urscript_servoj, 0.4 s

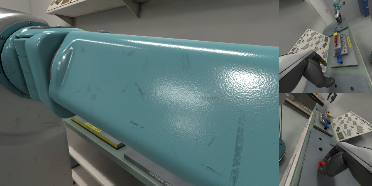R joints 106 105 -118 126 98 -43 -37, 331 -368 36, -1 1 -100, 67 75 0, 9, tips 16 30 124, 15 64 125, 6 43 74. L joints 120 65 -112 100 123 -57 -42, 492 272 174, 0 -1 -100, -40 92 0, 30, tips 15 -16 124, 15 -78 125, 7 -44 74. Torso joints 293. Base. Camera -76 -456 355, 84 49 -25, 51 -86 4
servoj([1.8458, 1.8327, -2.0594, 2.2016, 1.7158, -0.7503, -0.6395]) # right
rq_move(232) # right
set_thumb([0.016, 0.030, 0.124]) # right
set_index([0.015, 0.064, 0.125]) # right
set_middle([0.006, 0.043, 0.074]) # right
servoj([2.0945, 1.1302, -1.9514, 1.7368, 2.1418, -0.9963, -0.7261]) # left
rq_move(177) # left
set_thumb([0.015, -0.016, 0.124]) # left
set_index([0.015, -0.078, 0.125]) # left
set_middle([0.007, -0.044, 0.074]) # left
set_torso([0.293])
set_base([0.000, 0.000, 0.0000])

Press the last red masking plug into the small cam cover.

rq_move(255) # right
set_thumb([0.015, 0.036, 0.124]) # right
set_index([0.016, 0.056, 0.126]) # right
set_thumb([0.016, -0.016, 0.124]) # left
set_index([0.015, -0.077, 0.125]) # left
